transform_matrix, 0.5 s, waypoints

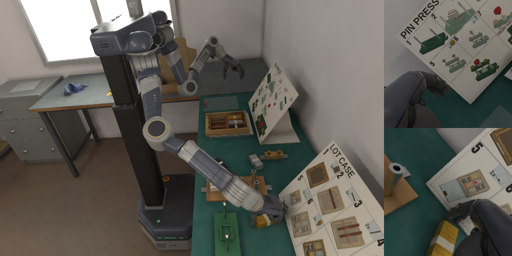R 486 -571 24, 2 1 -100, 94 33 2, 93, tips 14 -7 124, 24 101 125, 6 101 125, -10 40 66, -21 39 60. L 453 287 182, 4 -1 -100, -97 26 -5, 83, tips 15 2 124, 24 -96 126, 6 -96 125, -10 -40 66, -22 -39 60. Base. Camera 338 -1096 782, -10 82 -56, 99 5 -12
right matrix: -0.329 0.944 0.017 0.486 0.944 0.329 0.007 -0.571 0.001 0.018 -1.000 0.024; gripper: 0.093; thumb: 0.014 -0.007 0.124; index: 0.024 0.101 0.125; middle: 0.006 0.101 0.125; ring: -0.010 0.040 0.066; little: -0.021 0.039 0.060
left matrix: -0.257 -0.965 0.045 0.453 -0.966 0.257 -0.012 0.287 0.000 -0.046 -0.999 0.182; gripper: 0.083; thumb: 0.015 0.002 0.124; index: 0.024 -0.096 0.126; middle: 0.006 -0.096 0.125; ring: -0.010 -0.040 0.066; little: -0.022 -0.039 0.060
base: 0.000 0.000 0.000

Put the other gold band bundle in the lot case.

right matrix: -0.329 0.944 0.017 0.486 0.944 0.329 0.007 -0.571 0.001 0.018 -1.000 0.025; gripper: 0.081; thumb: 0.015 -0.001 0.124; index: 0.024 0.096 0.125; middle: 0.006 0.095 0.125; little: -0.021 0.039 0.059
left matrix: -0.257 -0.965 0.045 0.452 -0.966 0.256 -0.013 0.287 0.001 -0.047 -0.999 0.182; thumb: 0.015 0.001 0.124; ring: -0.010 -0.040 0.065; little: -0.021 -0.039 0.060
